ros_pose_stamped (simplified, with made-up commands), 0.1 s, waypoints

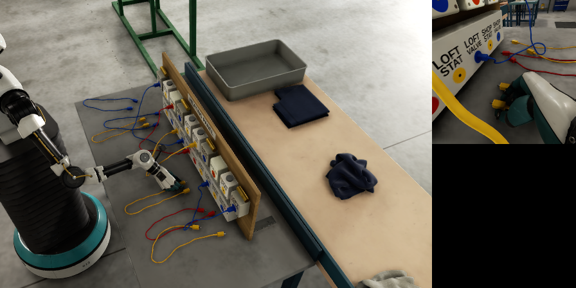R 463 -642 15, 62 -15 -77, -23 -97 0, 10, tips 15 29 125, 15 64 125, 7 44 74, -10 40 66, -21 39 60. Base. Camera -224 -1583 1506, 48 50 -72, 75 -66 4
pose: {position: {x: 0.4632, y: -0.6419, z: 0.0146}, orientation: {x: 0.933, y: -0.111, z: 0.340, w: 0.040}}
gripper: {position: 0.0095}
thumb: {thumb_x: 0.0152, thumb_y: 0.0295, thumb_z: 0.1246}
index: {index_x: 0.0152, index_y: 0.0642, index_z: 0.1254}
middle: {middle_x: 0.0065, middle_y: 0.0438, middle_z: 0.0738}
ring: {ring_x: -0.0100, ring_y: 0.0402, ring_z: 0.0661}
little: {little_x: -0.0210, little_y: 0.0390, little_z: 0.0599}
base: {forward: 0.0000, left: 0.0000, turn_left: 0.000}

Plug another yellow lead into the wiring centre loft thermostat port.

pose: {position: {x: 0.4634, y: -0.6421, z: 0.0146}, orientation: {x: 0.933, y: -0.111, z: 0.340, w: 0.040}}
gripper: {position: 0.0010}
thumb: {thumb_x: 0.0153, thumb_y: 0.0356, thumb_z: 0.1246}
index: {index_x: 0.0163, index_y: 0.0580, index_z: 0.1254}
middle: {middle_x: 0.0065, middle_y: 0.0439, middle_z: 0.0731}
ring: {ring_x: -0.0102, ring_y: 0.0411, ring_z: 0.0656}
little: {little_x: -0.0209, little_y: 0.0391, little_z: 0.0593}
base: {forward: 0.0002, left: 0.0000, turn_left: 0.000}
